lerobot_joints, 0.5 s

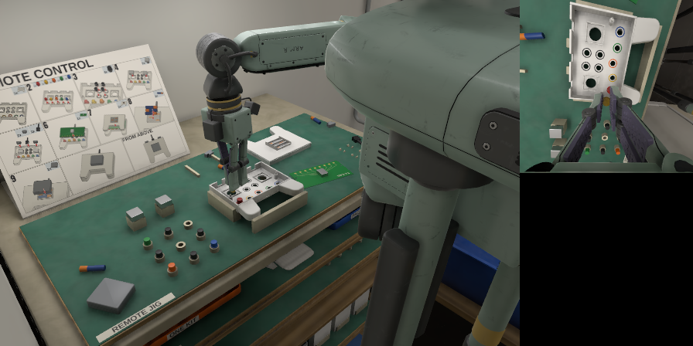R joints 51 113 -74 125 -58 92 151, 546 106 96, -9 -2 -100, -95 -28 9, 11. Torso joints 582. Base. Camera -83 432 551, 72 -44 -53, -53 -85 -1
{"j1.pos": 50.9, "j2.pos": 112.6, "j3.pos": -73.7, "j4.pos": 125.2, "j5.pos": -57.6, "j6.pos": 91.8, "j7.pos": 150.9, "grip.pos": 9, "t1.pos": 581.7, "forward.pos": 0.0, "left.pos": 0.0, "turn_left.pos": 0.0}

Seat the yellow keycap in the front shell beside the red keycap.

{"j1.pos": 56.5, "j2.pos": 111.7, "j3.pos": -76.3, "j4.pos": 127.1, "j5.pos": -57.7, "j6.pos": 90.9, "j7.pos": 153.9, "grip.pos": 8, "t1.pos": 581.8, "forward.pos": 0.0, "left.pos": 0.1, "turn_left.pos": 0.0}
